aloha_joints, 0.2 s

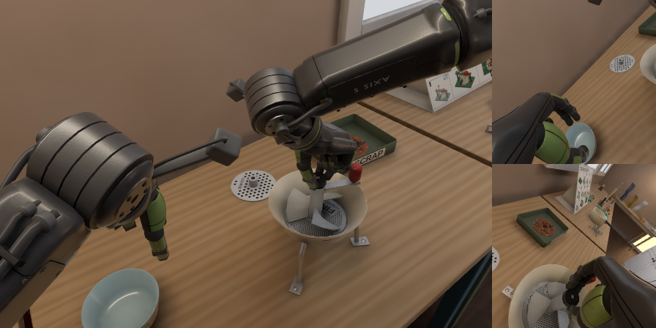R joints 129 12 -125 89 -72 102 -36, 482 -142 195, 1 -2 -100, 9 -100 2, 19, tips 7 30 123, 24 63 125, 7 66 125, -10 40 60, -21 39 54. L joints 107 46 -79 111 79 -85 54, 482 140 247, 0 -1 -100, -98 21 0, 40, tips 15 -19 125, 24 -74 125, 6 -74 125, -10 -40 66, -21 -40 59. Torso joints 283. Base. Camera 161 183 590, 67 -39 -62, -55 -83 -7
[1.867, 0.796, -1.386, 1.937, 1.387, -1.477, 0.949, 0.42, 0.015, -0.019, 0.125, 0.024, -0.074, 0.125, 0.006, -0.074, 0.125, -0.010, -0.040, 0.066, -0.021, -0.040, 0.059, 2.253, 0.203, -2.174, 1.550, -1.250, 1.782, -0.621, 0.20, 0.007, 0.030, 0.123, 0.024, 0.063, 0.125, 0.007, 0.066, 0.125, -0.010, 0.040, 0.060, -0.021, 0.039, 0.054, 0.283, 0.000, 0.000, 0.000]

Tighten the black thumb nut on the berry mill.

[1.869, 0.798, -1.385, 1.941, 1.389, -1.478, 0.951, 0.42, 0.016, -0.019, 0.124, 0.024, -0.074, 0.125, 0.006, -0.074, 0.125, -0.010, -0.040, 0.066, -0.021, -0.040, 0.060, 2.218, 0.140, -2.217, 1.375, -1.081, 1.876, -0.424, 0.04, 0.020, 0.060, 0.112, 0.021, 0.047, 0.119, 0.005, 0.050, 0.118, -0.010, 0.040, 0.059, -0.021, 0.040, 0.053, 0.283, 0.000, 0.000, 0.000]
